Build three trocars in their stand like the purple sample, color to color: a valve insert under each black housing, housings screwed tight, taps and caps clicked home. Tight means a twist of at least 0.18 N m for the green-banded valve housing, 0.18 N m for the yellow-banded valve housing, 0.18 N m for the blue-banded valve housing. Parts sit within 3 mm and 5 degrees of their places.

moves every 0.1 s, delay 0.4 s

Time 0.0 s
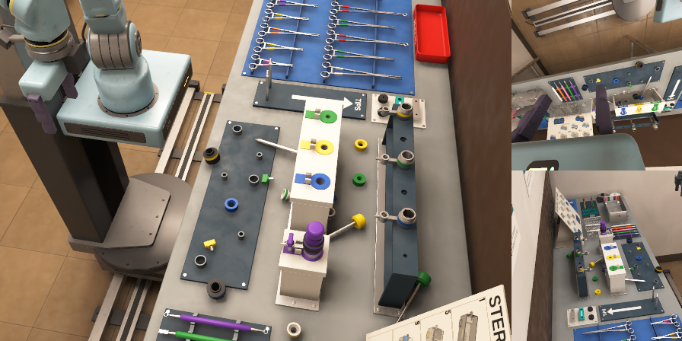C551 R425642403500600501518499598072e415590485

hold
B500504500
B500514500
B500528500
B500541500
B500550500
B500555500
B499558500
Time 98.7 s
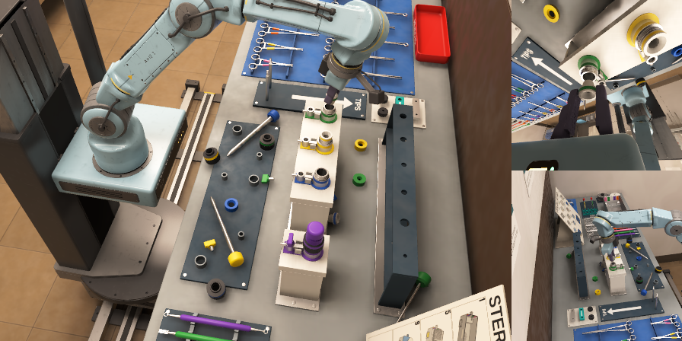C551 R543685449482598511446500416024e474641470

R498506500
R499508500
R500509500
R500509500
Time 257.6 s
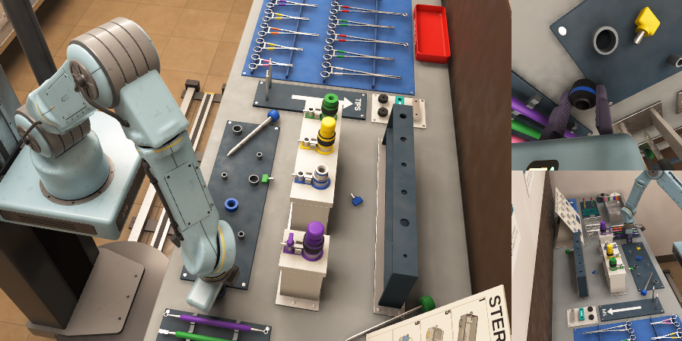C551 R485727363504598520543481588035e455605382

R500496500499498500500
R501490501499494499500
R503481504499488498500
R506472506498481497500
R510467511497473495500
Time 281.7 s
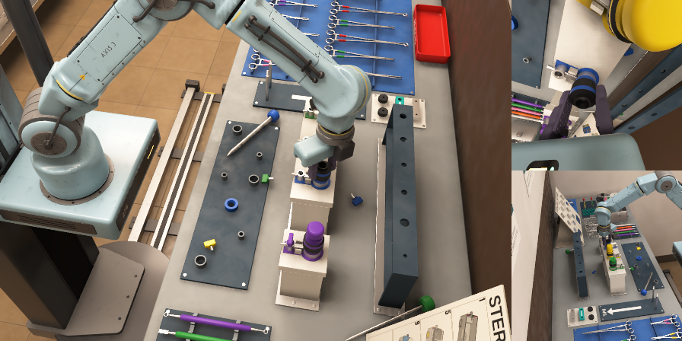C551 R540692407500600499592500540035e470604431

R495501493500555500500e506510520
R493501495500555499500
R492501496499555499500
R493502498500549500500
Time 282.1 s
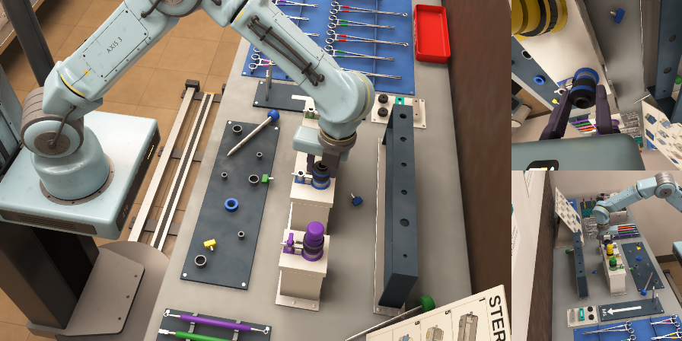C551 R539693403499600499591500458035e472608437

R494502499500542500500
R495501500500533499500
R496501501499525499500
R497501501500518500500
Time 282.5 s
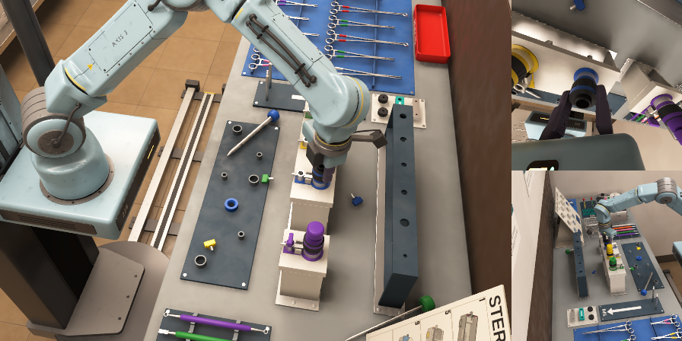C551 R537693401499600499530499405035e475612446

R498501500500511500500
R499501500499507500500
hold
hold
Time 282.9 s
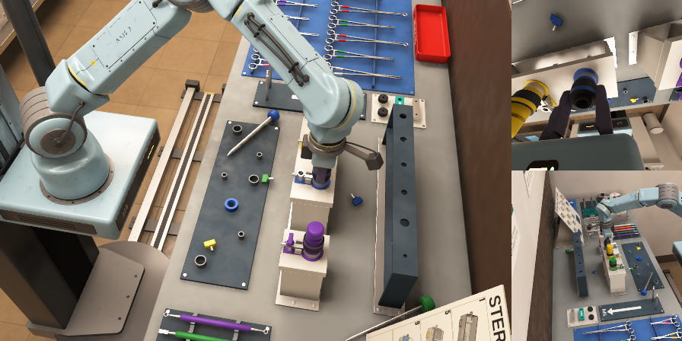C551 R535693401500600500478500403035e476615451

R499501500500504500500
R499501500500507500500
R499501500500506501500
R499501500500505501500
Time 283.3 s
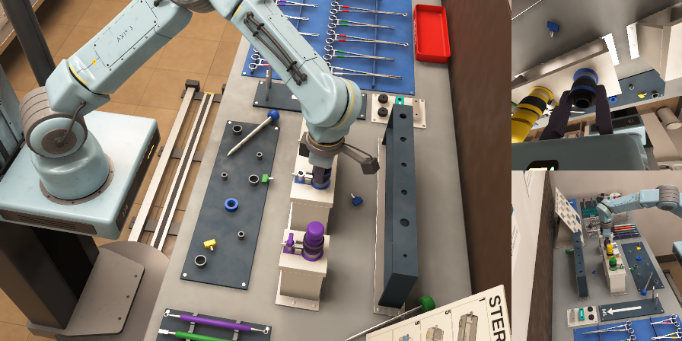C551 R534693401500600499467499406035e476616453

hold
hold
R500501499500501500510
hold
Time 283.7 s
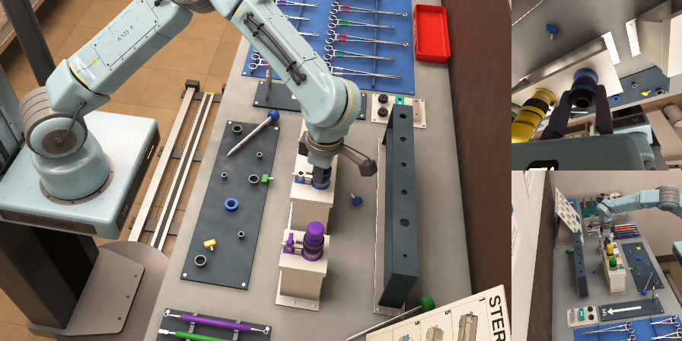C551 R534693401499600500461500408035e476617453

hold
hold
hold
R499500499
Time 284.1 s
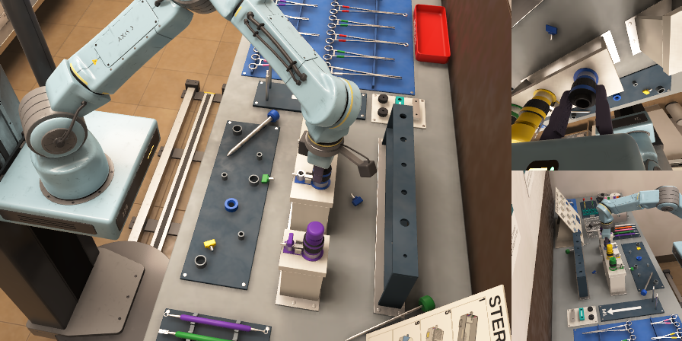C551 R534693401499600500459500409035e476617454

R499500498
R499500498
hold
hold
R494496502500499500500
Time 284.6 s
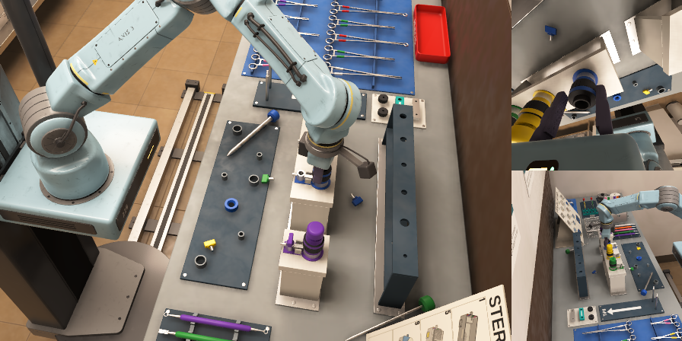C551 R533693401499600500459500409045e476617454

R488493504501497500500
R479494507502493500500
R472499509503489500500
R464508509503484500500
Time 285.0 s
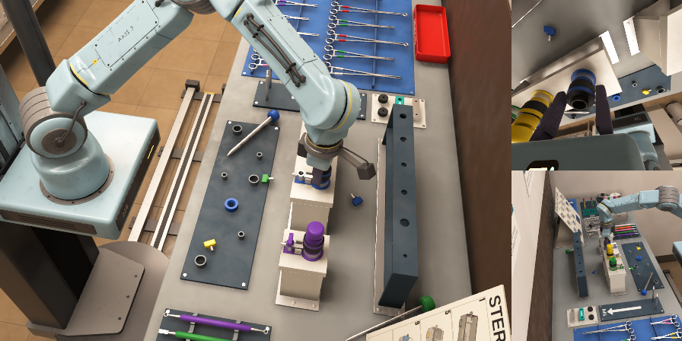C551 R533693400499600500459500409045e476617453

R459517506503480500500
R457525504502475500500
R457528503500472499500
R459531502497472498500
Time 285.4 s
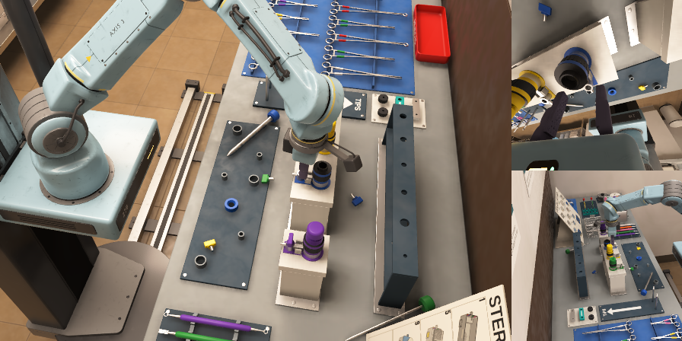C551 R525691403499600503468502405045e470610454

R461534501496474498500
R468536500496481499500
R477533500497490500500
R488522500
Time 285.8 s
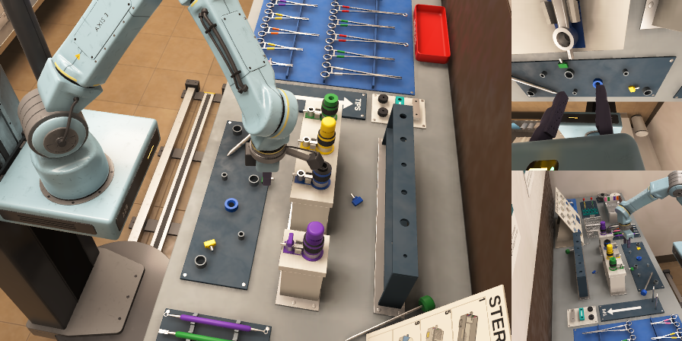C551 R506701405499600505504505400045e462601451

R496510500
hold
R500501500
hold
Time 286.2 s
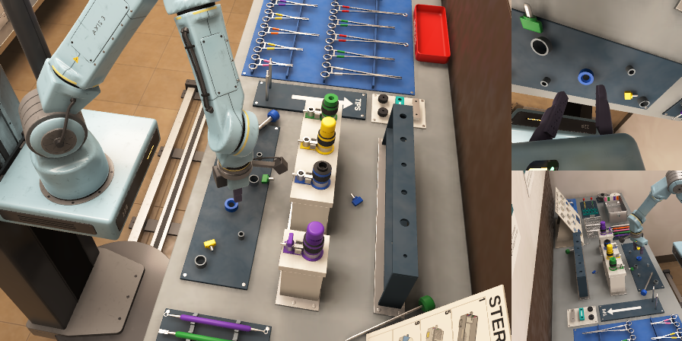C551 R492716405500600499533499406045e462600447

hold
hold
R501506500
R501512500
R500515500501499500500
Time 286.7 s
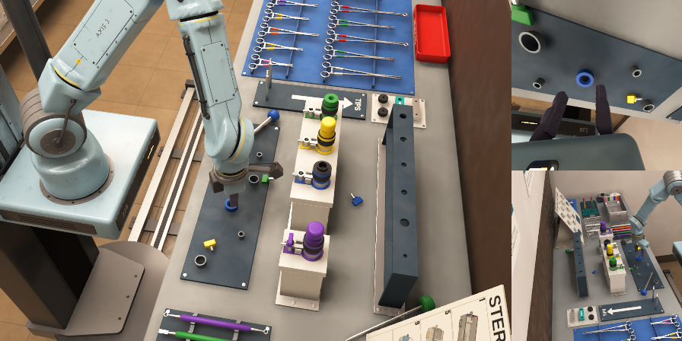C551 R490719405500600499533499406045e464602446

R499514500
R500512500
R500511501500500501500
hold
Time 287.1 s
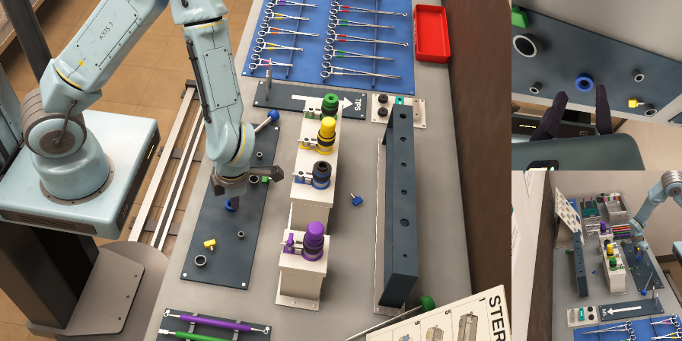C551 R491722405500600499533499406045e466603446

R500502500
hold
hold
R500502502
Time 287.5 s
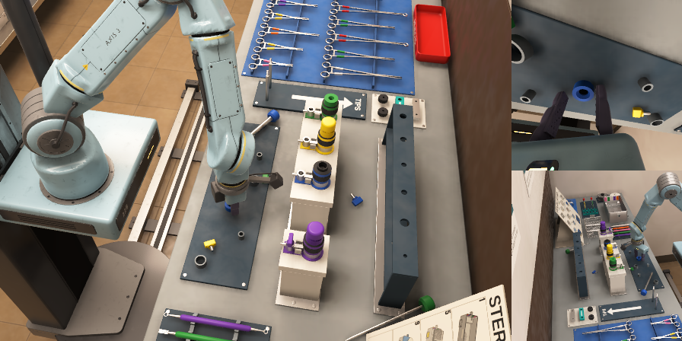C551 R490728405499600500534500406045e470606443

R499503503500500500460
R499502502500500500460
R500501501500500500460
R500500500500500500465
hold
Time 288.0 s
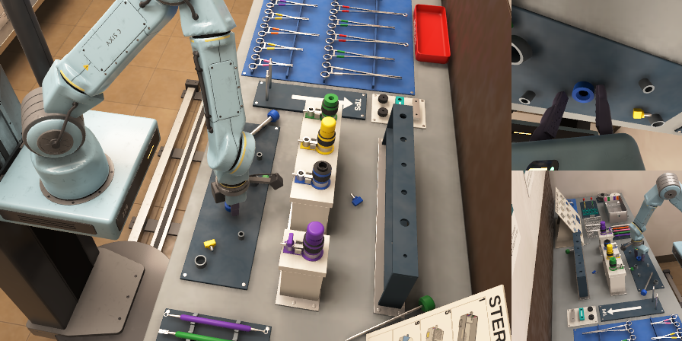C551 R490728405499600500534500406045e470607443

R500500500
hold
hold
R500496500501499499500
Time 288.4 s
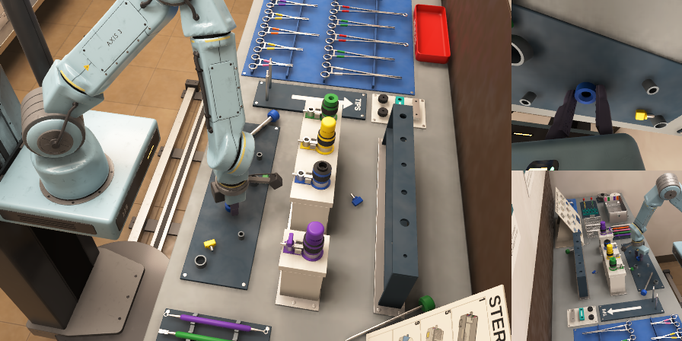C551 R490729406499600500534500406029e471607444

R501490501502498499500
R503478501503496499500
R508467501505493498500
R515457502507490497500
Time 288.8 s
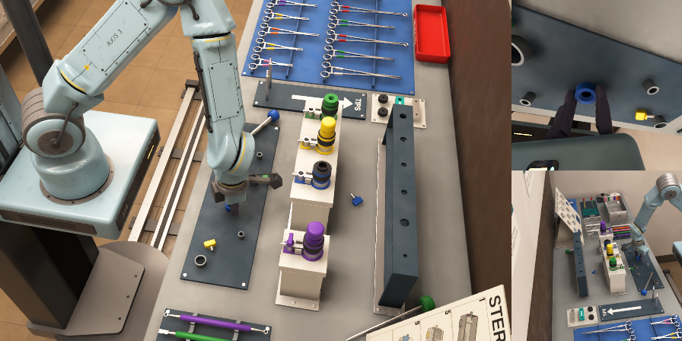C551 R490729406499600500534500406029e471607444

R523452502508487497500
R531452502506483496500
R536455501504481496500
R540459500501480497500
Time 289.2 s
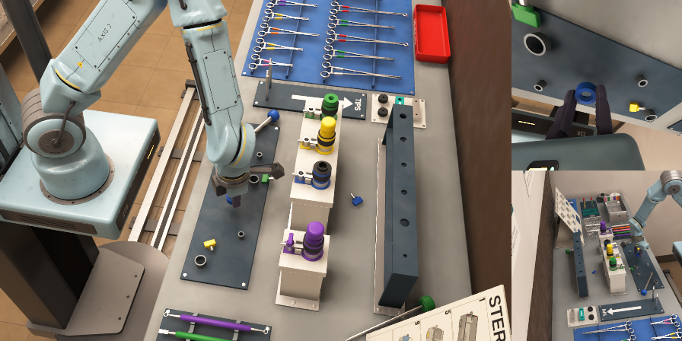C551 R492719406501600505540504408029e464601442

R543462499497480498500
R546466498494480499500
R546471496492480499500
R545480494492483500500
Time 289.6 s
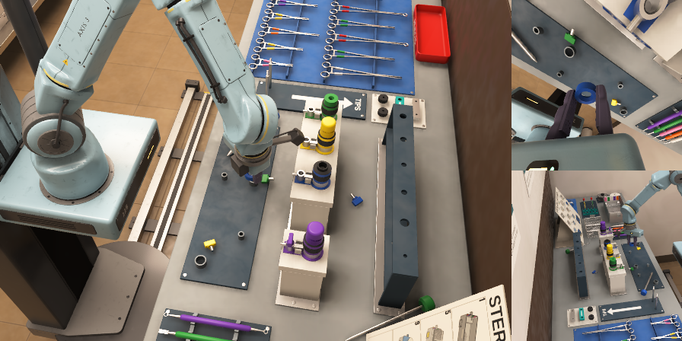C551 R505698407504599515561509422029e455593438

R539490493493487501500
R531500494495490501500
R523506496496494500500
R513507498498497500500
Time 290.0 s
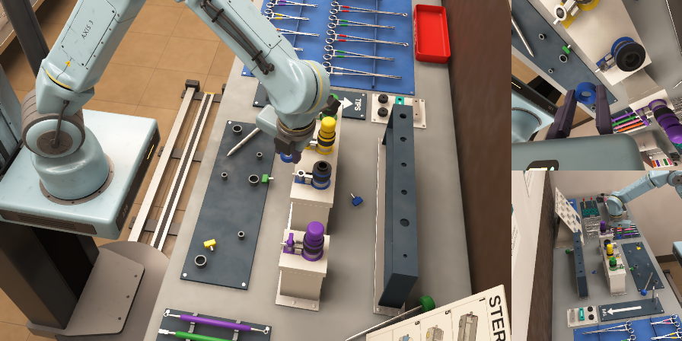C551 R524683406502600509582503443029e458596438

R504506500
hold
R500501500
R500501500
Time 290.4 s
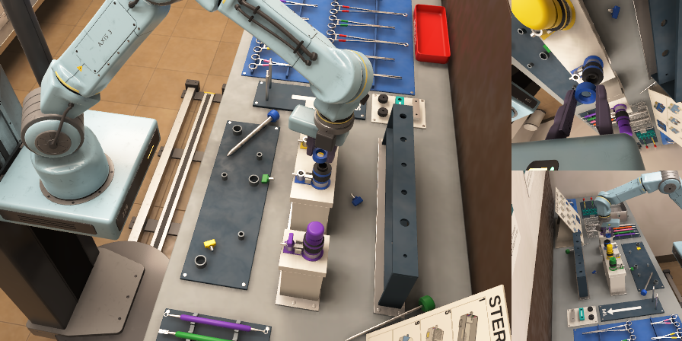C551 R538682404500600500590500456029e468603437

hold
hold
hold
hold
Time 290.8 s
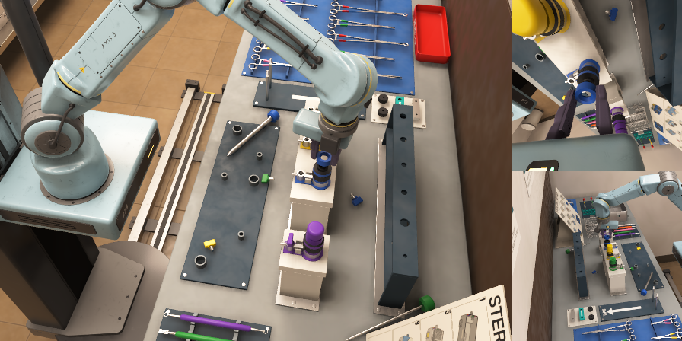C551 R539683404500600500590500457029e469604437

R500502499501500499500
R500504498502500499500
R499505499
R500505500
R500505501
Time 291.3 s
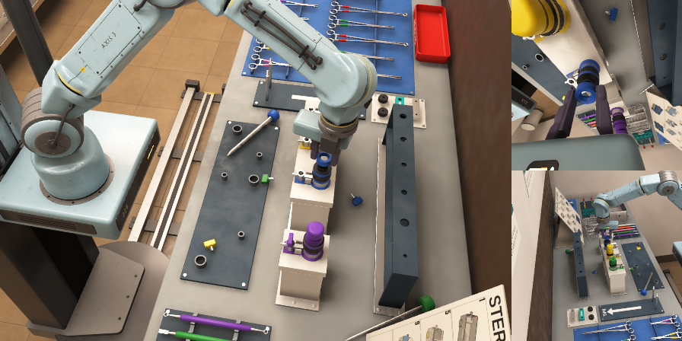C551 R539683404500600500590500457029e469605437

R500506500
R500506500
R500505500
R500506500
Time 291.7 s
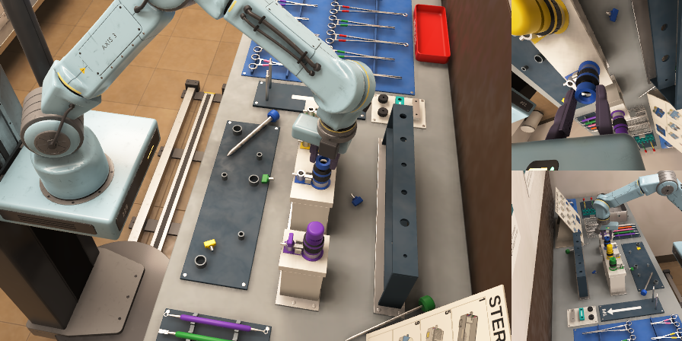C551 R539686403501600502590500457029e470605436

R500506500
R500508500
R500510500
R500512500
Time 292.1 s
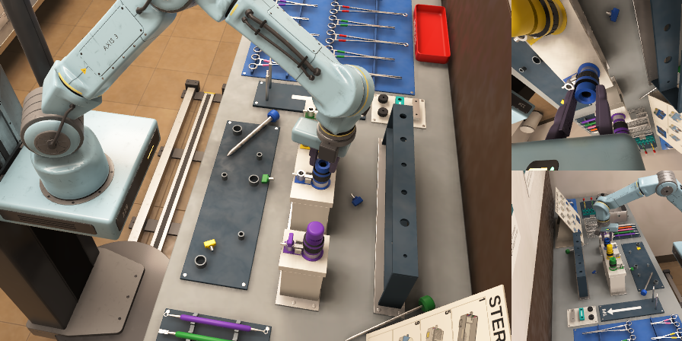C551 R539688403501600502590500457029e470606436

R500513500
R501501500
hold
R500500500
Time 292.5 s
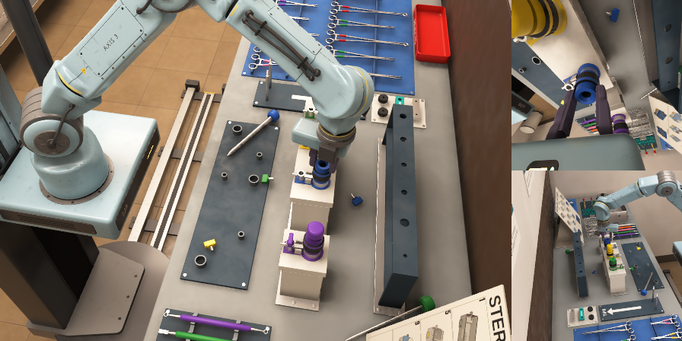C551 R539688403501600502590500457029e471606436

hold
hold
hold
R500500500500500500510
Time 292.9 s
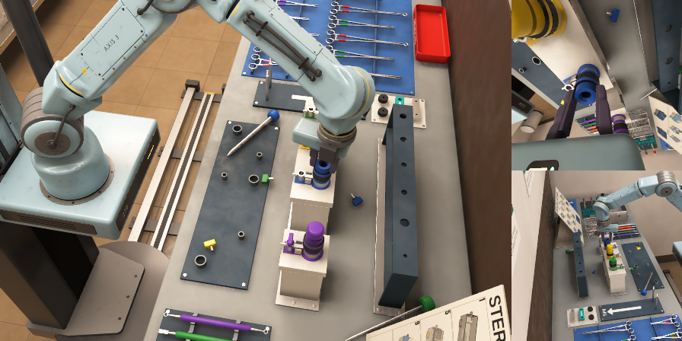C551 R539688403501600502590500457029e471606436

R500500500500500500509
hold
hold
hold
R501500499
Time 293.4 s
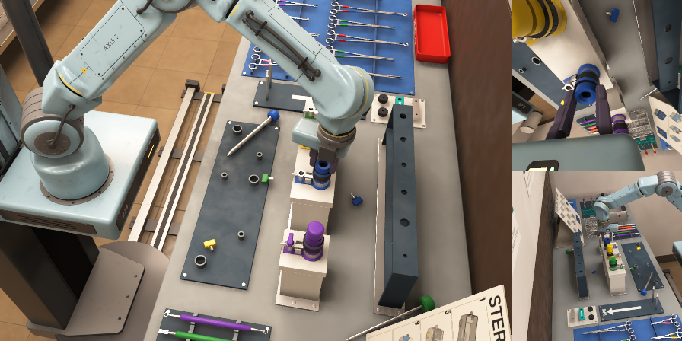C551 R539688403501600502590500457031e471606436

R502500498
R502500499
hold
hold
hold
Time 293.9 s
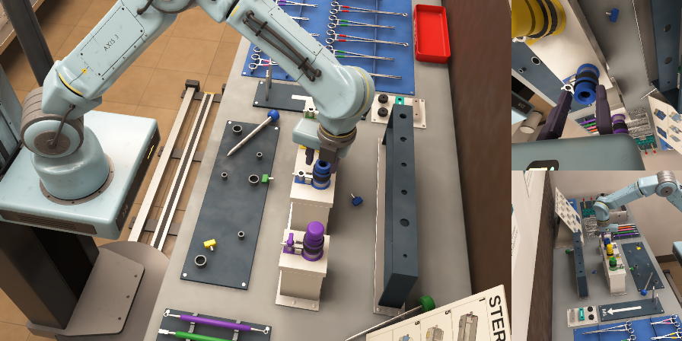C551 R539688403501600502590500457038e471606436

R500494499
R501488496
R504482487500501499500
R508481476500503497500
R513486463501506493500
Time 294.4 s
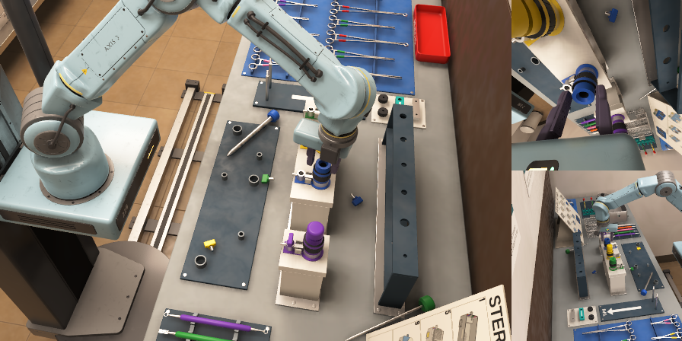C551 R540688403501600502590500457038e471606436

R518493452503510488500
R522501445504514484500
R523507443505516482500
R523509444506516482500
